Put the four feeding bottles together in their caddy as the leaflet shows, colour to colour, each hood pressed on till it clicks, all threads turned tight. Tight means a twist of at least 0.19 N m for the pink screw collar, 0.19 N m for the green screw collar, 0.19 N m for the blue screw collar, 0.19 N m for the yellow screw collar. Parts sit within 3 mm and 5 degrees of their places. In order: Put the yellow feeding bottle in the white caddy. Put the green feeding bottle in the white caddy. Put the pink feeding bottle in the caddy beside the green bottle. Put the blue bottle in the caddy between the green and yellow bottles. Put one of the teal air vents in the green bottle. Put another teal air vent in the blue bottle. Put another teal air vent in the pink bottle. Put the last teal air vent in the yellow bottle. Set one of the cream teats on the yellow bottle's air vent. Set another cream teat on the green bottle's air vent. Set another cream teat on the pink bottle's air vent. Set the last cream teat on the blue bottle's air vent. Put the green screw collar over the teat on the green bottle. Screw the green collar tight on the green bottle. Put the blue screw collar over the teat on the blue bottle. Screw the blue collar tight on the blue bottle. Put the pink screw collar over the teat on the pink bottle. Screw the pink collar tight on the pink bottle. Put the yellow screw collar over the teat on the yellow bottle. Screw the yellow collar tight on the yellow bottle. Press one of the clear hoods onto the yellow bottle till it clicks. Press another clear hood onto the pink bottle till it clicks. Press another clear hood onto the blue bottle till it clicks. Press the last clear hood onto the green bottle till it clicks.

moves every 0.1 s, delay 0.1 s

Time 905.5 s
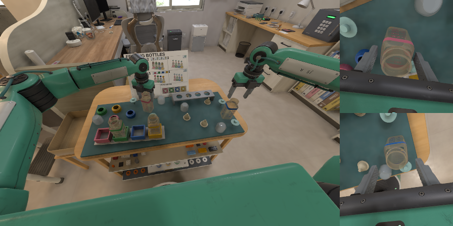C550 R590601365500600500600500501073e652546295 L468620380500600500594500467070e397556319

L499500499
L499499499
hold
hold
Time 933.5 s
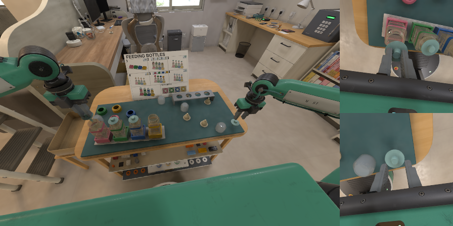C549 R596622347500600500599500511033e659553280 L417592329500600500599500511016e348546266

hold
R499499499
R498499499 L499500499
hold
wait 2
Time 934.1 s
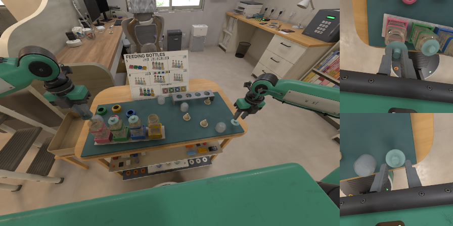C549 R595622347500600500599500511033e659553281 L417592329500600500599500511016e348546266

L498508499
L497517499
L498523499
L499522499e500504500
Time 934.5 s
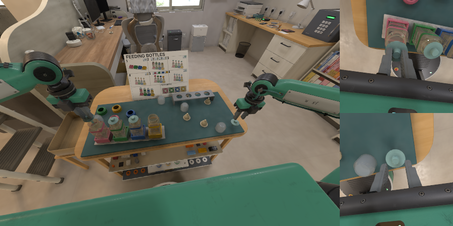C549 R595622347500600500599500511033e659553281 L416597329500600500599500511016e348548265

R500499499 L500517499
L500510499
L500505499
hold
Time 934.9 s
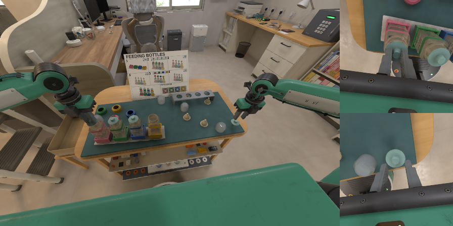C549 R595622347500600500599500511033e659553281 L416603328500600500599500511016e347549265

hold
hold
R499508498 L500499499500500500516
R498517498
R498520498
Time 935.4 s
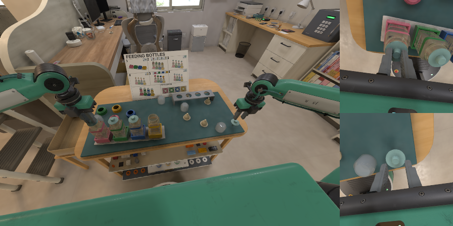C549 R595623347500600500599500511033e659553281 L416603329500600500599500511019e347550265

R499516499 L500498499
R500508499e499496502 L500491499
R500503499500500500480 L500483499501500500516
L500473499
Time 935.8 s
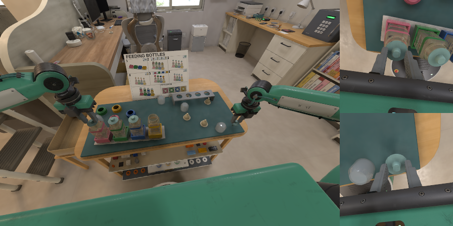C549 R595631347500600500599500511033e658553282 L416602328500600500599500511032e347549265

R500499499 L499469499500500500511
L499473499
R500497499 L500481499
R500490499 L500490499
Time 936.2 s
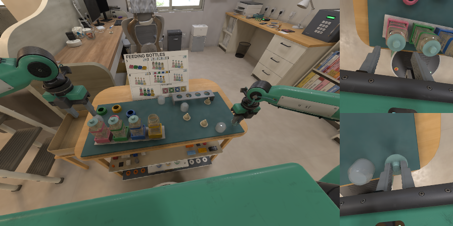C549 R595631347500600500599500511017e658553283 L416591329500600500599500511060e348546265

R498482499
R491479498
R481479497
R469474496
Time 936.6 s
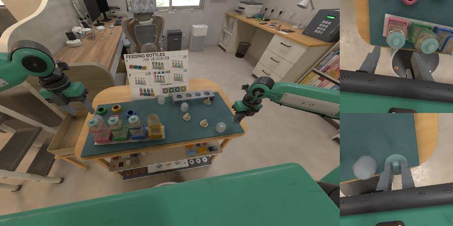C549 R593625347500600500599500511017e658552282 L416589329500600500599500511060e348545265

R459468495
R454464494
R452463494500500501500e481476533
R451463494e476472535
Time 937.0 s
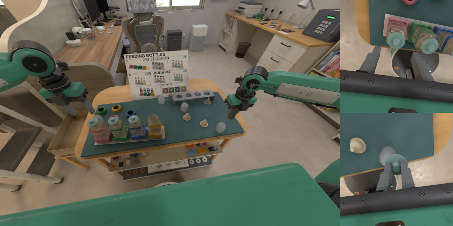C549 R578613345501600500599499511017e654546292 L416589329500600500599500511060e348545265

R450466493e473472536
R448471493e468473538
R445477493e463474539
R442484493e458476540
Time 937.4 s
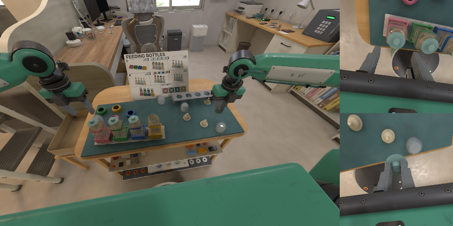C549 R557599342500600500599500511017e643535307 L416589329500600500599500511060e348545265

R440490493e452478540
R440494493e449481538
R441496492e446484535
R441496493e444486531
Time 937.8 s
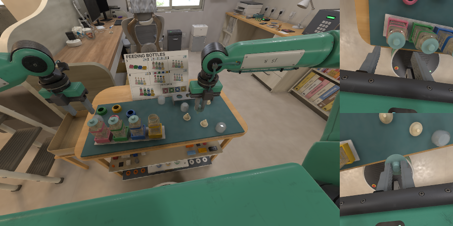C550 R533594340501600500599499510017e623525323 L416589328500600500599500511060e348545265

R440496492e442489528
R440496493e441492524
R440496493e440492520
R444496493e444494515
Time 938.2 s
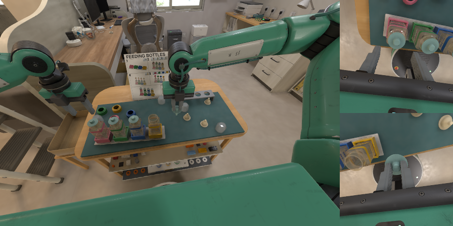C550 R508593337501600500599499510017e599519335 L416589328500600500599500511060e348545265

R450497494e450496510
R463497496
R476497497
R489498498 L502498499
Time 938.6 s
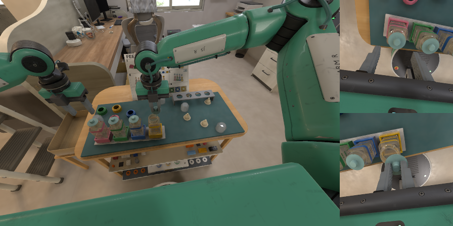C550 R487591334501600500599499511017e578516339 L416589328501600500599499511060e349545265

hold
hold
hold
hold
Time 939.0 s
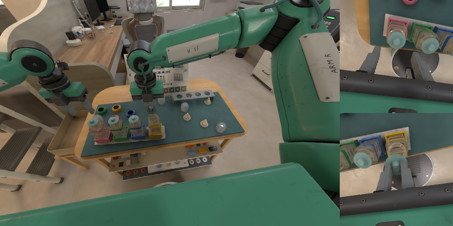C550 R483591334500600500599500510017e574516340 L416588328500600500599500511060e348545265

hold
R503500500 L502499499
hold
hold
hold
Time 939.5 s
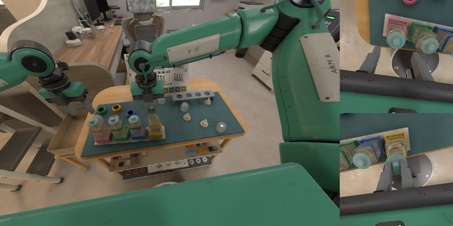C550 R484591334500600500599500510017e575517340 L416588328500600500599500511060e349545265

hold
R501509499
R501519499
R501525499
R501524499
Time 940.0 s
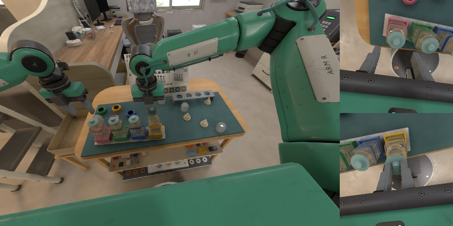C549 R484595334500600500599500510017e574519341 L416588328501600500599499511060e349545265

R501518499
R501512499
hold
R501501499
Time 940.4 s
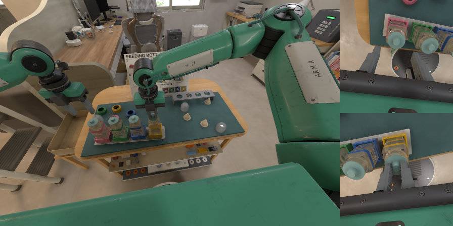C550 R484603334500600500599500510017e573523342 L416589328501600500599499511060e349545265

hold
hold
R501499500500500500516
hold
hold
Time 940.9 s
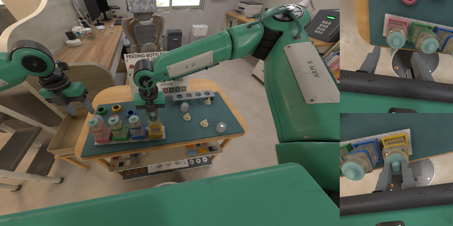C550 R484604334500600500599500511031e573523343 L416588328501600500599499511060e349545265

hold
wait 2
R501494499
R501485499e501491497
R508483500
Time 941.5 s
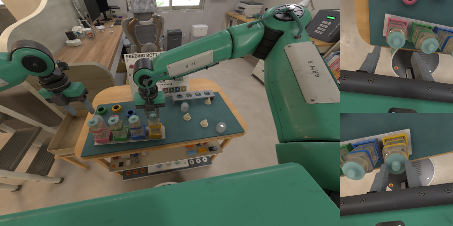C550 R484602334500600500599500511033e573523342 L416589328501600500599499511060e349545265

R519489503 L501499499
R534501507500500500504
R549511510
R557519511500500500506e553513491
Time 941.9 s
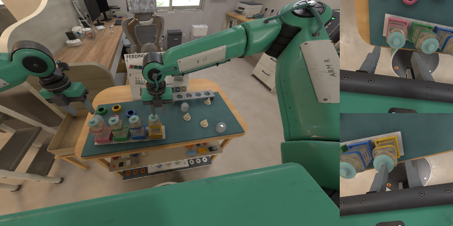C549 R494600336500600500599500511037e582521341 L416589328501600500599499511060e349545265

R559522512e555513487
R559523512e554516484
R559523512e553518481
R560523512500500499505e552519478
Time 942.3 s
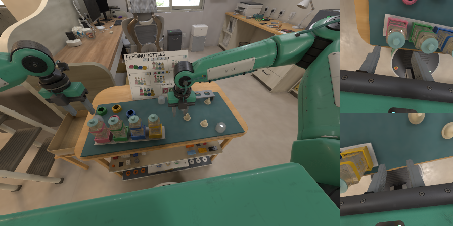C550 R518609342500600500599500511040e604527336 L416589328501600500599499511060e348545265

R559523512e550519475
R558522511e545519473
R555521510e540517472
R547518509501500500503
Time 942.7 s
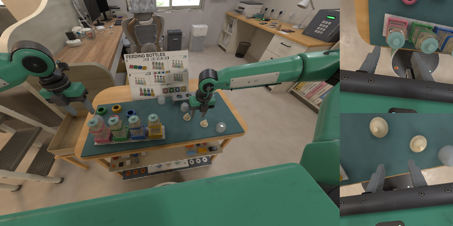C550 R542619347500600500599500511045e625535325 L416589328501600500599499511060e348545265

R533513507
R519507504
R507502501500500499500
hold
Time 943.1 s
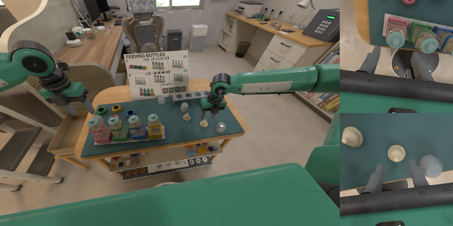C549 R554624350499600500599501511048e636540316 L416589328500600500599500511060e348545265

hold
hold
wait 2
R499498499
hold
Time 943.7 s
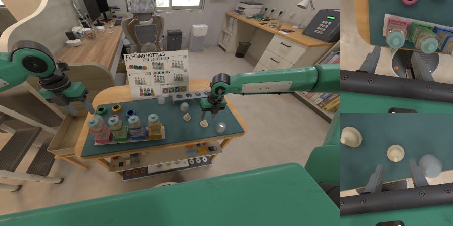C550 R554624349500600500599500511048e636540316 L416589328500600500599500511060e348545265

hold
hold
R500509500
R500518500
R501526500
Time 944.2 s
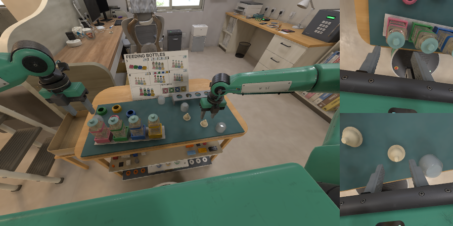C549 R554625350500600500599500511048e636540317 L416589328500600500599500511060e348545265

R501529500e494510508
R500526499
R499518499
R500509499
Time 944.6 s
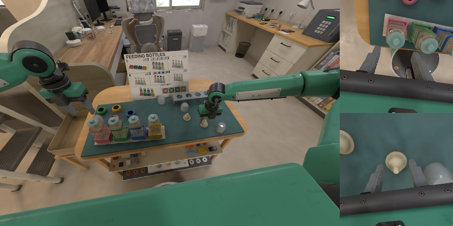C550 R554637350500600500599500511048e634545319 L416589328500600500599500511060e348545265

R501502500500500500479
hold
hold
R500499499
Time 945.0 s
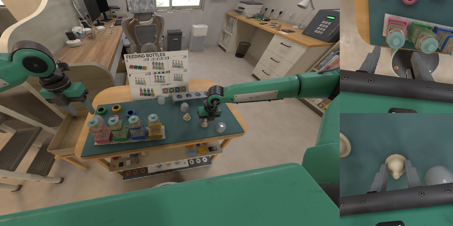C549 R554639350500600500599500511032e634546320 L416589328500600500599500511060e348545265

R500498499
R500490499
R499482499
R491480497
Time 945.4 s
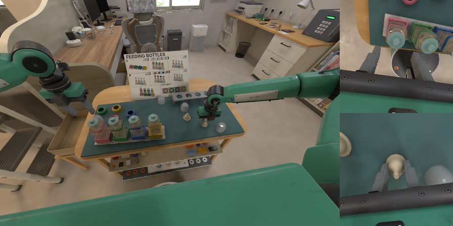C550 R554638350500600500599500511029e634545320 L416589328500600500599500511060e348545265

R480481495
R466478492e476485519
R456473490
R451469488
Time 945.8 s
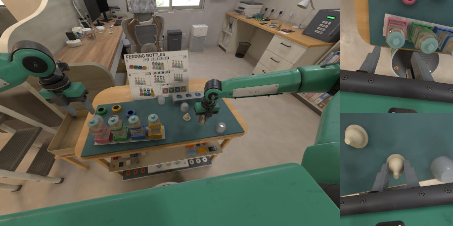C550 R546630348500600500599500511028e629541323 L416589328500600500599500511060e348545265

R450468488
R449468488e457480522
R449469488e455479520
R449470488500500501500e455480517
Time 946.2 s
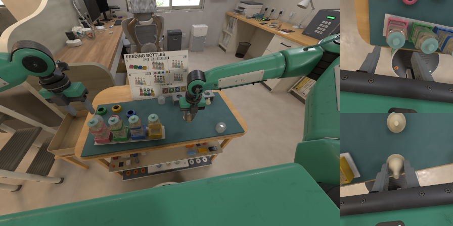C550 R525617343501600500599499511028e613533333 L416589328500600500599500511060e348545265

R449469488
R450469487
R450469488
R452472489e454484506
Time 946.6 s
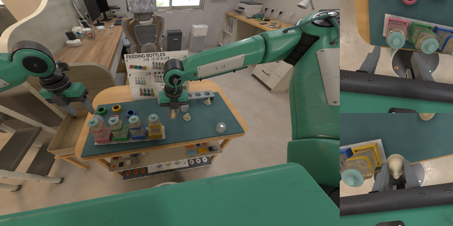C550 R504604339500600500599500511028e594525339 L416589328500600500599500511060e348545265

R457477489e458486503
R468486492
R481496495
R492500498
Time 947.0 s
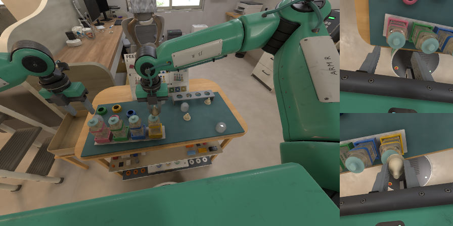C549 R486595335501600500599499511028e577518341 L416589328501600500599499511060e349545265

hold
hold
hold
hold
hold
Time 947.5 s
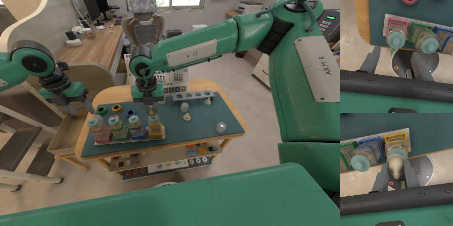C550 R484595334500600500599500511028e574519341 L416589328501600500599499511060e349545265

R502500499
hold
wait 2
R502507499
R502514499
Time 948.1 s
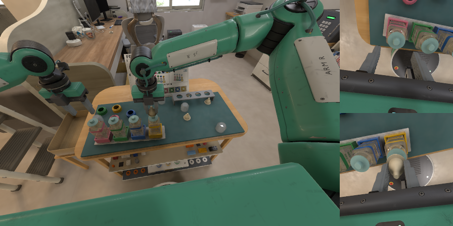C550 R484595334500600500599500511028e574519341 L416589328501600500599499511060e349545265

R501516499
R501512500
R501510499
R501508499
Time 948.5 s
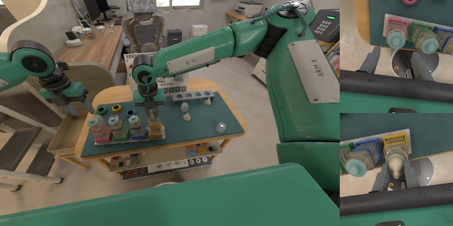C550 R484601334500600500599500511028e574522342 L416589328501600500599499511060e349545265

hold
hold
R501500499
hold
R501500499500500500518
